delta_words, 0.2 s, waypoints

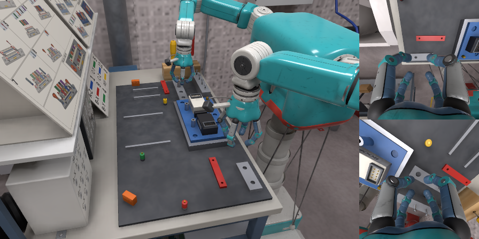R 13 526 992, -5 100 -1, 0 1 100, 30, tips 0 -21 123, 21 0 123, 0 22 124, -22 0 123. L 153 437 513, 0 100 1, -82 -1 57, 44, tips 0 29 123, 28 0 123, 0 -28 123, -28 0 123. Base. Camera 636, 0 60 80, 100 -1 0

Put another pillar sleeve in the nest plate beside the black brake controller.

R left 6 down 6 away 50 ccw 13 tipright 1t500500500i500500500m500500500r500500500 L right 0 open 1t500500501i500500500m500500500r500500500 B500500500
